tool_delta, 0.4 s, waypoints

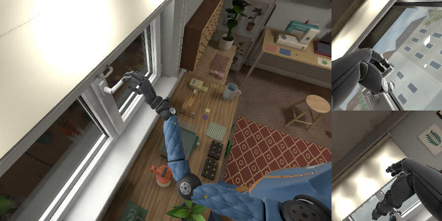R 584 214 428, -89 0 -46, -44 -31 84, 96, tips 17 -13 122, 29 106 124, 6 107 125, -18 107 121. L -149 520 485, -92 15 37, 4 96 -29, 41, tips 16 -24 124, 27 -82 126, 6 -80 126, -15 -74 122. Camera 2075, 2 84 55, 100 -2 0

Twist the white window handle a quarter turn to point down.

R498505503500500500500 L493549518491494534478t500500500i498528495m500523494r501509498
